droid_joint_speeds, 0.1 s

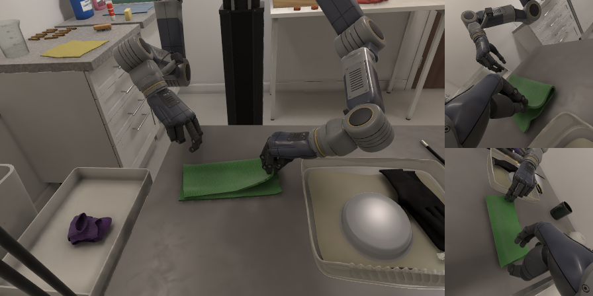R joints -1 22 2 95 30 -93 -48, 490 -111 852, 0 1 -100, 58 82 1, 43, tips 15 18 125, 24 76 126, 6 76 126, -10 40 66, -21 39 59. L joints 20 58 -58 30 102 -93 -112, 534 105 808, -8 -32 -94, 35 88 -33, 0, tips 15 -41 126, 26 -50 126, 6 -51 127, -10 -42 56, -22 -41 51. Torso joints 571. Base. Camera 1062 78 1267, -79 -14 -60, -11 99 -8

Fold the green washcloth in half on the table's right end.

[0.00, 0.00, 0.00, 0.00, 0.00, 0.00, 0.00, 0.55, 0.000, 0.000, 0.000, 0.000, 0.000, 0.000, 0.000, 0.000, 0.000, 0.000, 0.000, 0.000, 0.000, 0.000, 0.000, 0.01, 0.00, 0.00, 0.02, 0.00, 0.00, 0.02, 1.00, 0.000, 0.000, 0.000, 0.000, 0.000, 0.000, 0.000, 0.000, 0.000, 0.000, 0.000, 0.000, 0.000, 0.000, 0.000, 0.000, 0.000, 0.000, 0.00]
